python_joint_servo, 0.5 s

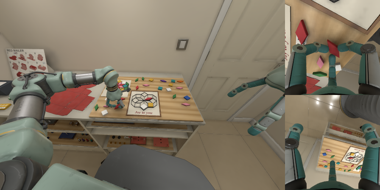R joints 122 53 -85 118 -109 136 109, 361 -255 298, 0 0 -100, 0 100 0, 142, tips 0 -82 147, 71 41 147, -71 41 147. L joints 87 56 -93 109 -126 103 -92, 465 300 32, 1 0 -100, -39 -92 0, 22, tips 0 22 133, 15 -9 132, -15 -10 133. Torso joints 344. Base. Camera 105 23 524, 71 20 -68, 27 -96 0
right.servo_j([2.132, 0.932, -1.486, 2.051, -1.904, 2.382, 1.897])
right.gripper.move(0.142)
right.move_thumb(0.000, -0.082, 0.147)
right.move_index(0.071, 0.041, 0.147)
right.move_middle(-0.071, 0.041, 0.147)
left.servo_j([1.519, 0.979, -1.622, 1.899, -2.195, 1.792, -1.603])
left.gripper.move(0.022)
left.move_thumb(0.000, 0.022, 0.133)
left.move_index(0.015, -0.009, 0.132)
left.move_middle(-0.015, -0.010, 0.133)
torso.move(0.344)
base.move(0.000, 0.000, 0.000)

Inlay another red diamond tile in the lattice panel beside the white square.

left.servo_j([1.528, 0.784, -1.552, 1.799, -2.218, 1.900, -1.177])
left.gripper.move(0.007)
left.move_thumb(0.000, 0.018, 0.131)
left.move_index(0.013, -0.007, 0.131)
left.move_middle(-0.013, -0.007, 0.131)
